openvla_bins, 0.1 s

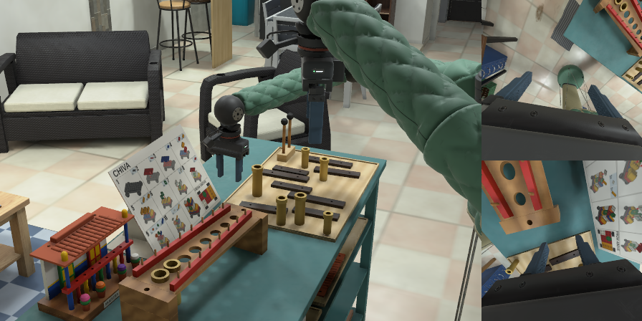R -34 44 1858, 0 91 41, -86 -21 47, 53. L 124 -64 1044, 0 91 41, 7 -41 91, 110. Base. Camera 1003, 0 -91 -41

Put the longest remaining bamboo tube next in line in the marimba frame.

135 121 145 128 128 128 122 128 128 128 128 128 128 255 128 128 128
